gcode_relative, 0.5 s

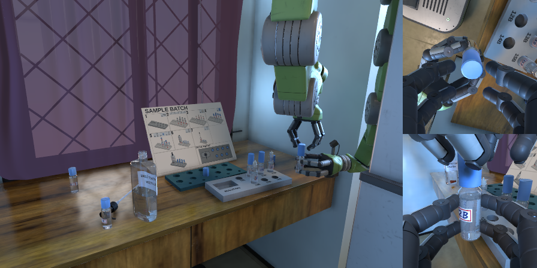R 296 -125 851, 34 94 0, 94 -34 0, 19, tips 19 -17 146, 18 18 145, -18 17 146, -18 -17 146. L 303 -140 925, 0 0 -100, 94 35 0, 34, tips 18 25 147, 18 -25 146, -18 -25 147, -18 25 147. Base. Camera -347 646 1206, 85 -47 -25, -48 -88 1

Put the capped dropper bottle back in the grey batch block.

T1 G91 G1 X0.0 Y0.0 Z0.0 A0.0 B0.0 C0.0 S4.4
T2 G91 G1 X11.5 Y15.2 Z0.0 A-0.3 B0.2 C59.4 S34.1
